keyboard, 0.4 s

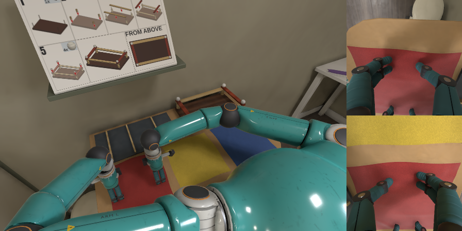R -91 702 372, 0 100 1, 39 1 -92, 49, tips 0 -33 146, 12 33 146, -12 34 146. L -250 702 305, 0 100 0, -39 -1 92, 50, tips 0 33 145, 12 -34 147, -12 -33 147. Base. Camera 719, -2 69 72, 100 3 0

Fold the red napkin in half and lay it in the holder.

R> w1 x22 thumb 0 5 0 index 0 -4 0 middle 0 -4 0 L> a1 f1 x24 thumb 0 -9 -2 index 0 5 -1 middle 0 5 -1
